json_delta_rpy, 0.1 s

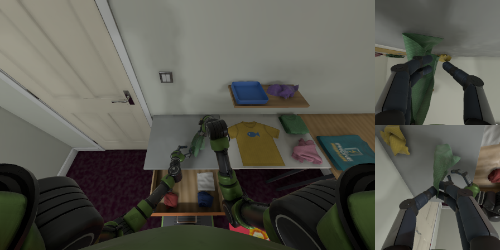R 503 -83 1066, 22 19 -96, -98 7 -21, 0, tips 0 -7 146, 12 4 147, -12 3 147. L 480 -2 864, 68 -56 -47, 63 77 0, 19, tips 0 19 146, 12 -18 146, -12 -17 147. Base. Head 0 55. Camera 104 0 1700, 57 0 -82, 0 -100 0

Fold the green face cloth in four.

{"left": {"position": {"x": 3.5, "y": -3.7, "z": -0.4}, "rotation": {"roll": -0.1, "pitch": 0.0, "yaw": 0.3}, "grip": 0.16}}
